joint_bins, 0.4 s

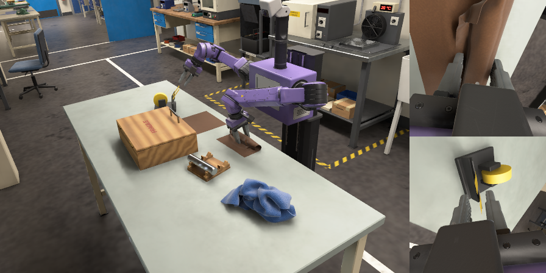R joints 151 80 60 133 -61 -116 19, 447 -335 1039, 57 -25 -78, 72 -31 62, 25. L joints 127 46 59 115 -24 -103 1, 396 166 901, -24 -1 -97, -97 -3 24, 43. Torso joints 625. Base. Camera 1118 1264 1644, -38 -79 -48, -88 47 -8

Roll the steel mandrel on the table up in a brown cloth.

128 128 128 128 129 128 128 69 133 131 133 132 123 127 133 145 128 128 128 128
